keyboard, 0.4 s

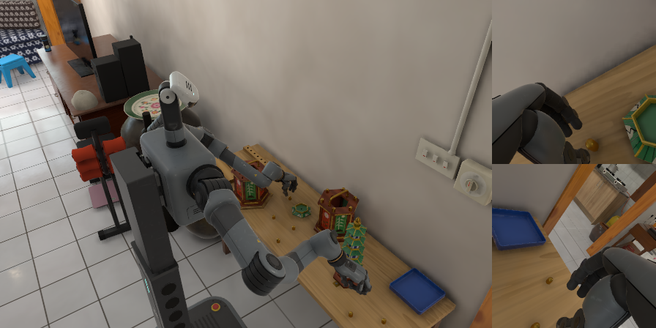R 326 1180 860, 5 100 -1, 89 -5 -46, 38, tips 17 20 123, 26 74 125, 6 74 124, -13 40 67. L 159 1290 1507, 2 100 3, -69 4 -73, 27, tips 17 -25 124, 25 -68 124, 6 -68 125, -13 -40 66. Base. Camera 1345, -3 59 80, 100 4 0

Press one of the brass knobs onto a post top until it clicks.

L> d6 f28 w2
